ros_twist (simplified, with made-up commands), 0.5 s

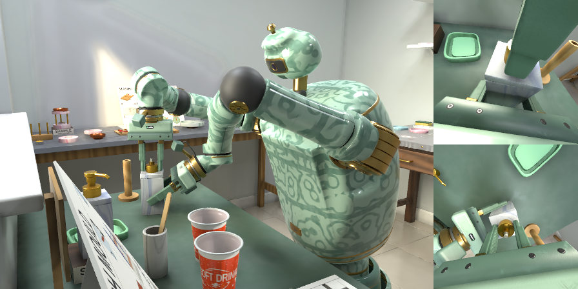R 572 -59 926, 1 -1 -100, 97 -25 1, 32. L 573 -60 842, 83 -16 -53, -19 -98 0, 58. Base. Camera 712 852 1171, -32 -92 -20, -94 33 0

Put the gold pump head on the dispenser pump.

right_twist: {linear: {x: -0.001, y: 0.001, z: 0.006}, angular: {x: 0.00, y: 0.00, z: 0.01}}
right_gripper: {position: 0.048}
left_twist: {linear: {x: -0.004, y: 0.002, z: 0.004}, angular: {x: 0.00, y: -0.01, z: 0.00}}
left_gripper: {position: 0.084}
cmd_vel: {linear: {x: 0.000, y: 0.000}, angular: {z: 0.000}}
